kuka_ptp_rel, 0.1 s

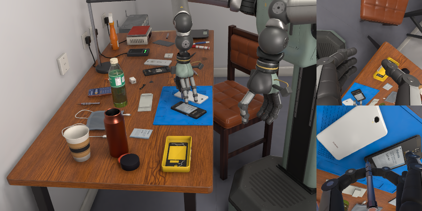R joints 105 50 -114 125 -73 -4 73, 445 -232 58, 9 0 -100, 0 100 0, 5, tips 0 -13 129, 23 81 144, 0 10 131, -23 81 144. L joints 139 55 -126 125 -76 15 -26, 472 291 216, 18 0 -98, 98 -2 18, 52, tips 0 36 145, 23 -34 146, 0 -34 146, -23 -34 146. Torso joints 629. Base. Camera 1056 971 770, -33 -80 -49, -90 42 -8

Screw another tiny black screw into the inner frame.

R: PTP_REL {A1 0.91, A2 -1.68, A3 -1.34, A4 -0.84, A5 -0.03, A6 0.98, A7 13.37}
R: GRIP(0.0)
L: PTP_REL {A1 -0.08, A2 -0.01, A3 -0.03, A4 0.02, A5 0.06, A6 -0.09, A7 0.03}
L: GRIP(52.3)
